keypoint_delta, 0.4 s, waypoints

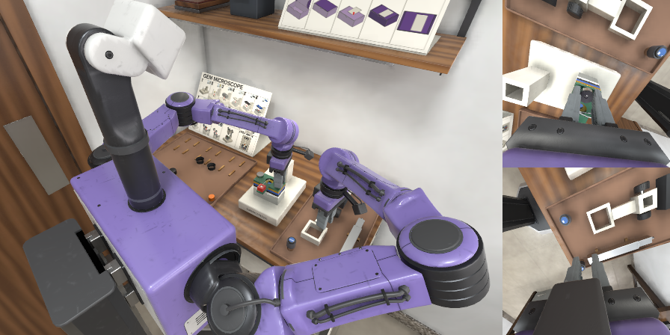R 209 641 525, 0 100 0, 72 0 70, 22. L 97 675 728, 1 100 0, -39 1 -92, 23. Base. Camera 812, 0 64 77, 100 0 0

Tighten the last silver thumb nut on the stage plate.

R499500500502499500502499500 L501500499536500492461500513 B500500500
